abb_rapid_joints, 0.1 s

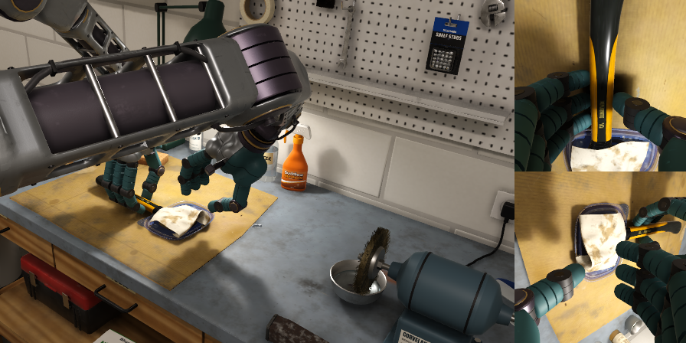R joints 14 79 34 55 -23 52 -81, 881 66 130, 1 58 -82, 0 82 58, 45, tips 0 -38 232, 37 35 235, 0 36 234, -37 35 235. L joints -3 75 -32 57 14 49 166, 860 302 37, -1 0 -100, 100 0 -1, 28, tips 0 32 231, 37 -25 234, 0 -25 234, -37 -25 234. Torso joints 304. Camera -4 -649 755, 76 48 -44, 56 -83 6
T_ROB_R: MoveAbsJ [14.1,78.5,33.6,55.3,-22.5,51.7,-81.5], vmax, fine, tool0;
T_ROB_R: g_MoveTo 45.1;
T_ROB_R: Set_thumb [0.0,-37.9,231.6];
T_ROB_R: Set_index [36.8,34.7,234.8];
T_ROB_R: Set_middle [0.0,35.5,234.4];
T_ROB_R: Set_ring [-36.8,35.4,234.7];
T_ROB_L: MoveAbsJ [-3.3,75.2,-31.7,57.1,14.0,49.0,165.9], vmax, fine, tool0;
T_ROB_L: g_MoveTo 28.4;
T_ROB_L: Set_thumb [0.0,31.7,231.0];
T_ROB_L: Set_index [36.8,-24.9,233.8];
T_ROB_L: Set_middle [0.0,-25.0,234.2];
T_ROB_L: Set_ring [-36.8,-25.2,234.3];
Set_torso [303.8];

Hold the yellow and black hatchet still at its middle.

T_ROB_R: MoveAbsJ [15.9,75.4,35.3,56.3,-23.0,55.3,-81.4], vmax, fine, tool0;
T_ROB_R: g_MoveTo 45.7;
T_ROB_R: Set_thumb [0.0,-38.9,232.0];
T_ROB_R: Set_index [36.9,35.2,234.9];
T_ROB_R: Set_middle [0.0,36.3,234.3];
T_ROB_R: Set_ring [-36.9,35.1,234.6];
T_ROB_L: MoveAbsJ [-3.4,75.2,-31.7,57.3,14.0,48.7,166.0], vmax, fine, tool0;
T_ROB_L: g_MoveTo 13.6;
T_ROB_L: Set_thumb [0.0,21.5,227.7];
T_ROB_L: Set_index [36.9,-19.9,232.1];
T_ROB_L: Set_middle [0.0,-19.4,232.6];
T_ROB_L: Set_ring [-36.9,-19.5,232.6];
